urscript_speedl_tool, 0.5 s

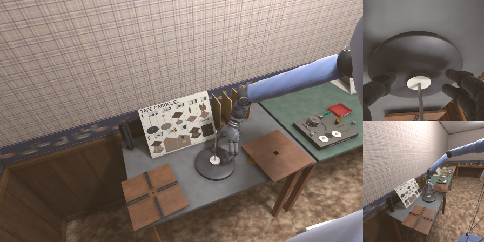R 145 961 733, -35 86 -37, 52 -15 -84, 86, tips 0 -61 176, 15 49 177, -15 46 176. Base. Camera 1017, -5 68 73, 100 8 0

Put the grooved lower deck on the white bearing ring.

speedl(in_tool([0.048, 0.009, -0.067, 0.00, 0.00, 0.00]), a=5)
rq_move(128)
set_thumb([0.000, 0.032, 0.000])
set_index([0.000, 0.003, -0.001])
set_middle([0.000, 0.003, 0.000])
set_base([0.000, 0.000, 0.000])
